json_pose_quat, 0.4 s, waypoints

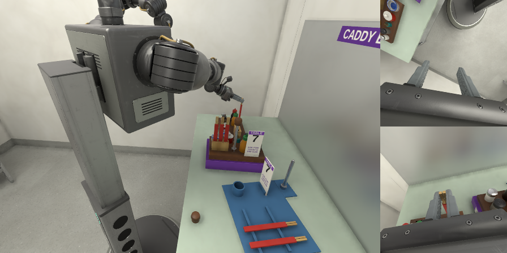R 700 -90 1091, 60 -68 -42, -75 -66 1, 12. L 409 239 1284, 0 0 -100, -86 51 0, 60. Base. Camera -209 -611 1507, 59 62 -51, 73 -69 0
{"right": {"position": [0.700, -0.090, 1.091], "rotation": [0.222, 0.770, -0.344, 0.489], "gripper": 0.012}, "left": {"position": [0.409, 0.239, 1.284], "rotation": [0.001, 0.497, -0.868, 0.001], "gripper": 0.060}, "base": [0.000, 0.000, 0.000]}

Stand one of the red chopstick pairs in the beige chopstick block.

{"right": {"position": [0.700, -0.091, 1.087], "rotation": [0.221, 0.768, -0.345, 0.493], "gripper": 0.000}}
